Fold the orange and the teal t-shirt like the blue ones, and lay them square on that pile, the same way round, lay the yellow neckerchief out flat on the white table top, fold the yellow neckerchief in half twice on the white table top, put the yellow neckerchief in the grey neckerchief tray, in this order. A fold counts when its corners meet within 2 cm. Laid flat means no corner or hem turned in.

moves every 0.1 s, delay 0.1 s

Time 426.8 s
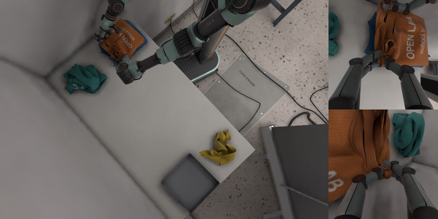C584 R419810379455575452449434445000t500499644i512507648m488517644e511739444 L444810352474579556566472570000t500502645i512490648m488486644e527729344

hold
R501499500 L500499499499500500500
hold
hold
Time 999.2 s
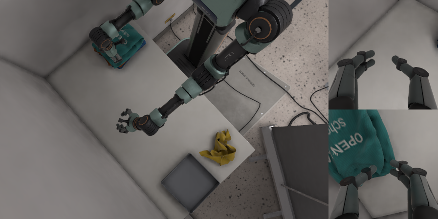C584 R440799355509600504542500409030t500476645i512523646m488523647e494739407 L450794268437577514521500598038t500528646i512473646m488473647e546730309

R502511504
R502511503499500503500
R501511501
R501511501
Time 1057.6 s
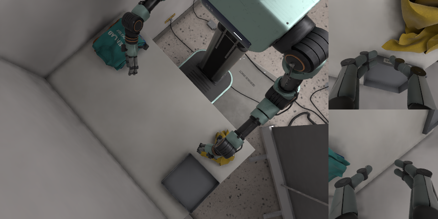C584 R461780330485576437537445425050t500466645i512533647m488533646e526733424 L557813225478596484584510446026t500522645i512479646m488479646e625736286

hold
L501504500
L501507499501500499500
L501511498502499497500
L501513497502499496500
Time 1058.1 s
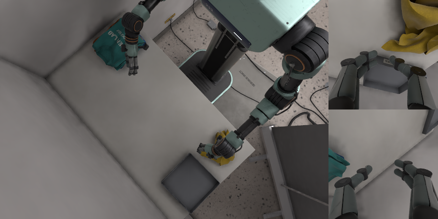C584 R461780330485576437537445425050t500466645i512533647m488533646e526733424 L557814225478596484584510446026t500522645i512479646m488479646e625736286

L501516498503499496500
L501515498503499496500
L501515498503499496500
L501515498503499497500
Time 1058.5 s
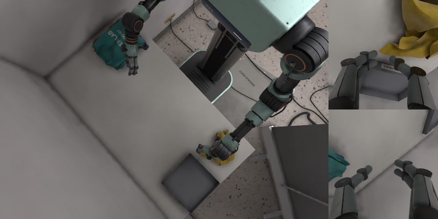C584 R461780330485576437537445425050t500466645i512533647m488533646e526733424 L557820224484598488585507448026t500522645i512479646m488479646e619736284

L501515497503499497500
L501515497502499496500
L501512498502499497500
L501509499502499498500
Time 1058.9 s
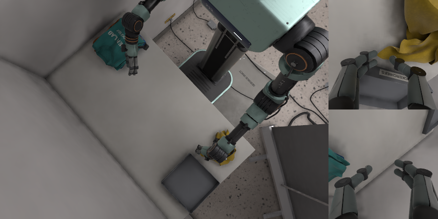C584 R461780330485576437537445425050t500466645i512533647m488533646e526733424 L557825223490599491586505450026t500522645i512479646m488479646e612736281

hold
hold
hold
L501502500
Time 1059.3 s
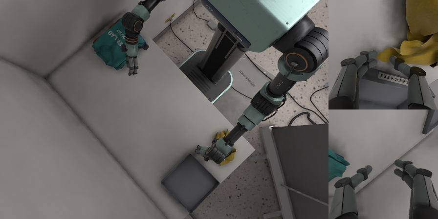C584 R461780330485576437537445425050t500466645i512533647m488533646e526733424 L557827223492599493587504450026t500522645i512479646m488479646e610736280

L501503500
L500504500
L500504499
L501504499
hold
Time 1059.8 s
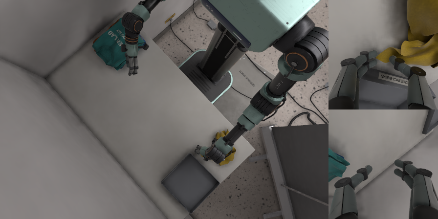C584 R461780330485576437537445425050t500466645i512533647m488533646e526733424 L557828223492599493587504450026t500522645i512479646m488479646e610736280

hold
L501505500
Lt500501501
hold
Lt500502501
hold
Lt500502501
L502504500t500496500i500504500m500505500
hold
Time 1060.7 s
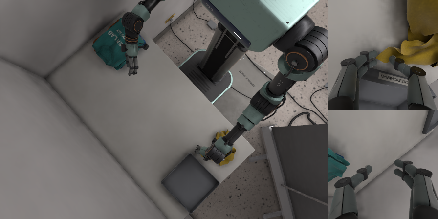C584 R461780330485576437537445425050t500466645i512533647m488533646e526733423 L557828223492599492587503450025t500521645i512479646m488479646e609736280

L503504499i500504500
L503504499t500496500i500504500m500505500
Lt500496500i500504500m500505500
L503504500i500504500m500505500
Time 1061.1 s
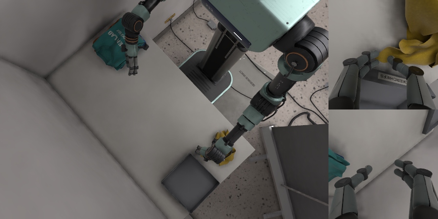C584 R461780330485576437537445425050t500466645i512533647m488533646e526733423 L557828223492599492587504450016t500517645i512483646m488484647e610736280

L504504499t500497501i500504500m500505500
Lt500497501i500504500m500505500
L504505499t500497501i500504501m500505500
Lt500496500i500504500m500505500
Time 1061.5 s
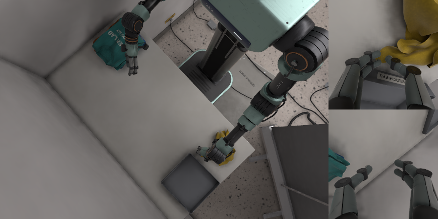C584 R461780330485576437537445425050t500466645i512533647m488533646e526733424 L558828223491599493587504450007t500512645i512487646m488490647e610736279

L503505500t500496500i500505500m500505500
L504505500t500495500i500505500m500505500
Lt500496500i500505500m500505500
Lt500496500i500505500m500505500
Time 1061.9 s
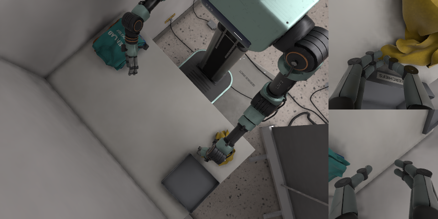C584 R461780331485576437537445425050t500466645i512533647m488533646e526733423 L558828222491599493587504450000t500508645i512491646m488495647e610736279

Lt500495500i500505500
Lt500495500i500505500
L503505500i500505500
L503505500t500498499i500501499
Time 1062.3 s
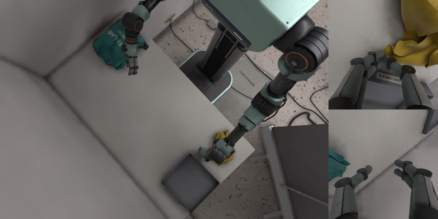C584 R461780330485576437537445425050t500466645i512533647m488533646e526733423 L558827222491599493587504450000t500505646i512494647m488497648e610736279

L503505500t500487493i500510495m500512494
Lt500477486i500518491m500520489
Lt500471480i500523487m500526484
Lt500474482i500519489m500524486
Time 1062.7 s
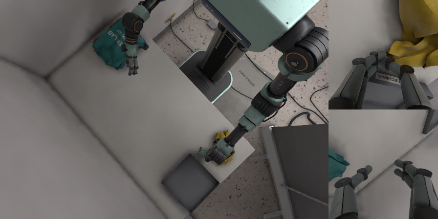C584 R461780330485576437537445425050t500466645i512533647m488533646e526733423 L559828222491599493587504450000t500500644i512499645m488499647e610736279

Lt500476483
L501502500t500479486i500516491m500519489
Lt500484490i500511494m500514492
Lt500490494i500507497m500509495
Lt500490495i500506497m500508496
hold
L501500500
L501498500m500510495
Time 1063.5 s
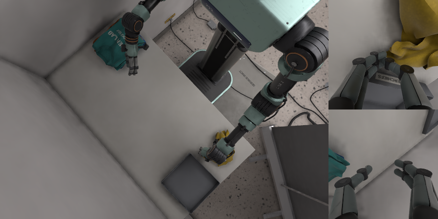C584 R461780330485576437537445425050t500466645i512533647m488533646e526733424 L559828222492599493587504450000t500500644i512499645m488501646e611736279

L502496500t500488493i500509496m500511494
L502495500t500489494i500508497m500510495
L502493500t500487492i500510495m500512493
L502493500t500484491i500512494m500514492
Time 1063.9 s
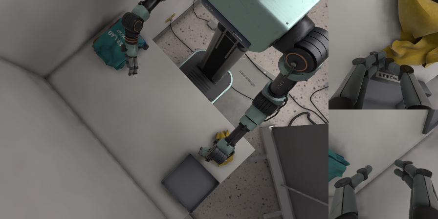C584 R461780330485576437537445425050t500466645i512533647m488533646e526733424 L559826223491599493587504450000t500500644i512499645m488501646e612736280

L502493500t500505501i500497501m500495500
L502495500
hold
Lt500497498i500504498m500503498
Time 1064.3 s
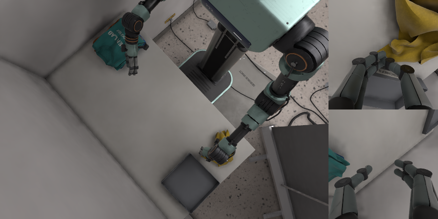C584 R461780330485576437537445425050t500466645i512533647m488533646e526733424 L559822223491599493587504450000t500501644i512498646m488498646e614736281

Lt500493496i500507497m500506497
Lt500495497i500505498m500504498
Lt500500499i500501500m500500499
Lt500504501i500498501m500497501
Li500498501
hold
Li500498501m500497501
L501501499500501500500t500509502i500492502m500491502
L502500498t500520502i500481502m500480502
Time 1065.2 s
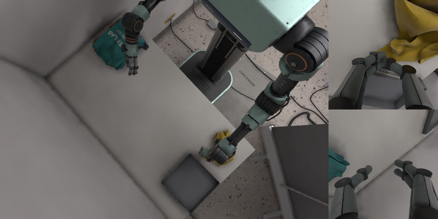C584 R461780330485576437537445425050t500466645i512533647m488533646e526733424 L559822223492599493587504450000t500502643i512498646m488498645e615736280

L503499497501502500500t500525502i500481501m500476502
L503499497t500521501i500479501m500479501
L503499497501502499500i500487500m500488500
L503498497502502499500t500505500i500492500
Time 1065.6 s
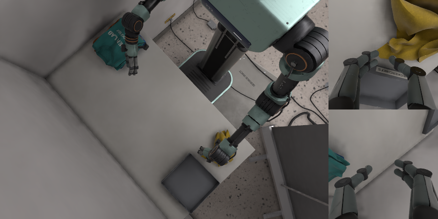C584 R461780330485576437537445425050t500466645i512533647m488533646e526733424 L560821222492599494586504449028t500524645i512480647m488478647e615735280

L504498496502503499500t500501500m500499499
L504498496i500500499
L504499496501502500500t500499500
L504498497502502500500i500501500
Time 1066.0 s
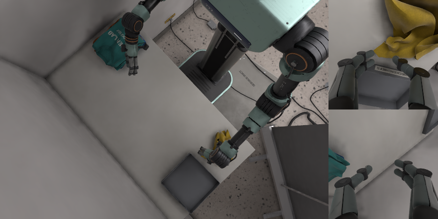C584 R461780330485576437537445425050t500466645i512533647m488533646e526733424 L561820221493600496584504446039t500529645i512472647m488473647e615735278

L503498497502503500500
L503498497t500499500i500501500m500501500
L504499496501502499500
L504498496502502499500
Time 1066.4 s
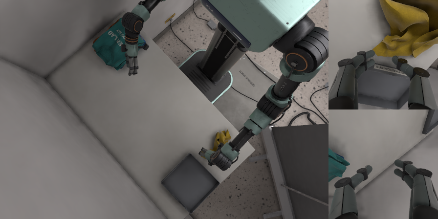C584 R461780330485576437537445425050t500466645i512533647m488533646e526733424 L562818220493600498583505444038t500528645i512473647m488473647e616734276

L503499497501502500500
L502500498501502500500
hold
hold
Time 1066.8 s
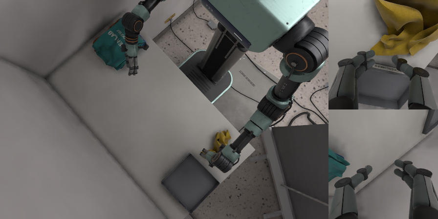C584 R461780330485576437537445425050t500466645i512533647m488533646e526733424 L563817219494600500581505442037t500528645i512474647m488474647e616734275

hold
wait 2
L501504499
L501506499
L501510499501501500500
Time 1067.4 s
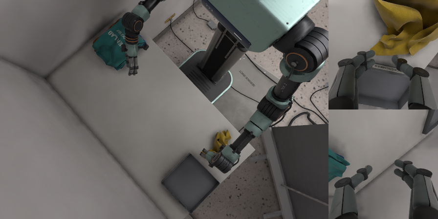C584 R461780330485576437537445425050t500466645i512533647m488533646e526733424 L563817219494600500581505441037t500528645i512474647m488474647e615734274

L501513500
L501515500501502501500
L501514499
L501514498
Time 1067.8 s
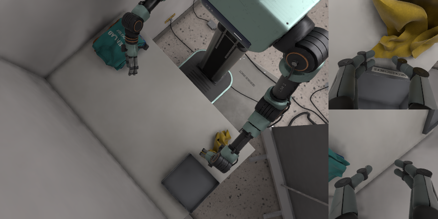C584 R461780330485576437537445425050t500466645i512533647m488533646e526733424 L563822219494600501580506440037t500528645i512474647m488474647e613733274

L502514499501501500500
L502512499
L501508499501501500500
hold
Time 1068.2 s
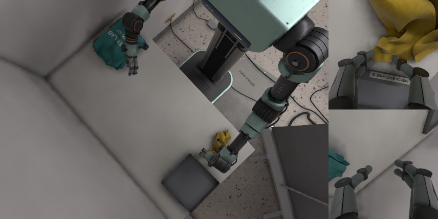C584 R461780330485576437537445425050t500466645i512533647m488533646e526733424 L563826219493600503579507439037t500528645i512474647m488474647e610733272

hold
L501503500
hold
hold
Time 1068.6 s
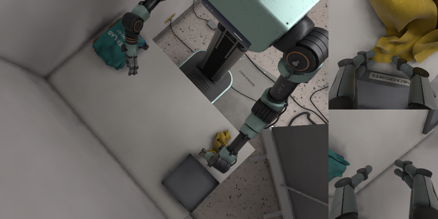C584 R461780330485576437537445425050t500466645i512533647m488533646e526733424 L563827219493600503579507439037t500528645i512474647m488474647e609733272

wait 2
L501503499
L501504499
L500505499
L500505499
Lt500500501
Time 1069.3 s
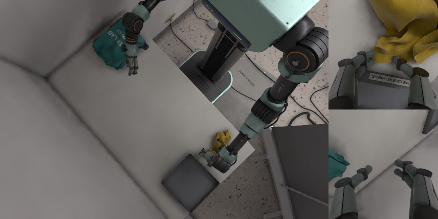C584 R461780330485576437537445425050t500466645i512533647m488533646e526733424 L563827219494600503579507439036t500527645i512474647m488474647e609733272

hold
hold
L501505500
Lt500501501
hold
Lt500502501
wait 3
L500505500500500500500
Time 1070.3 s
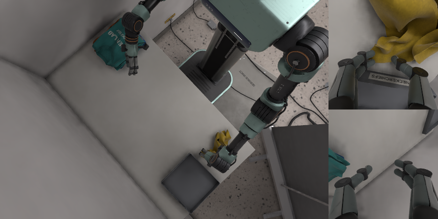C584 R461780330485576437537445425050t500466645i512533647m488533646e526733423 L563827218494600502579506439035t500526645i512474647m488474647e608733272

L500505500499500499500
L501505500499501499500t500503501
L501504500
hold
